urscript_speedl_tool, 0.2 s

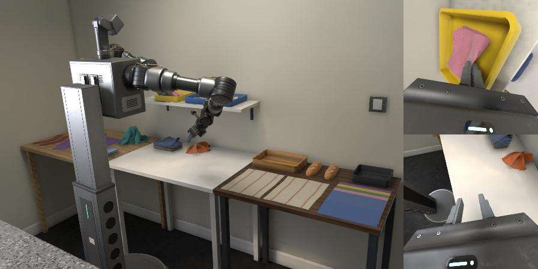R -91 597 1944, -45 70 56, 65 -17 74, 36. L -238 445 2485, 42 67 61, -39 74 -55, 3. Base. Camera 1645, -2 29 96, 100 6 0

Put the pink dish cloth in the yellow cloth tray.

speedl(in_tool([0.000, 0.000, 0.000, 0.00, 0.00, 0.00]), a=5) # right
rq_move(173) # right
speedl(in_tool([-0.002, 0.023, 0.003, -0.05, 0.00, 0.00]), a=5) # left
rq_move(213) # left
set_base([0.000, 0.000, 0.00])
